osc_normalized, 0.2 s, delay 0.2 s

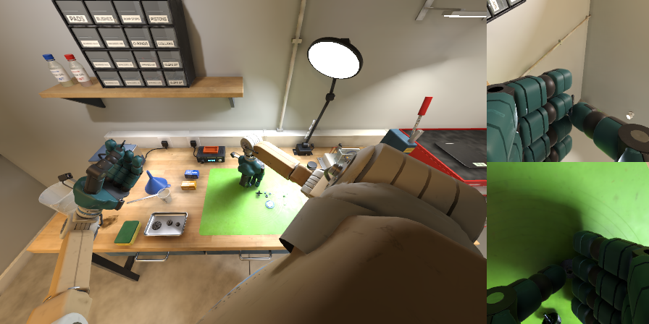R 439 -481 30, -1 3 -100, 17 -98 -3, 6, tips 0 -16 179, 43 16 183, 14 16 183, -14 16 183, -43 16 183. L 575 -65 410, -5 -74 67, -58 57 58, 0, tips 0 15 179, 43 -6 183, 14 -6 183, -14 -6 183, -43 -6 183. Camera 77 -63 731, 49 -51 -70, -72 -70 0

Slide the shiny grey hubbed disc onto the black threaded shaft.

[-0.003, 0.005, 0.003, 0.000, 0.000, 0.000, 0.75, 0.000, 0.000, 0.000, 0.000, 0.000, 0.000, 0.000, 0.000, 0.000, 0.000, 0.000, 0.000, 0.000, 0.000, 0.000, 0.000, 0.000, 0.000, 0.000, 0.000, 0.000, 1.00, 0.000, 0.000, 0.000, 0.000, 0.000, 0.000, 0.000, 0.000, 0.000, 0.000, 0.000, 0.000, 0.000, 0.000, 0.000]
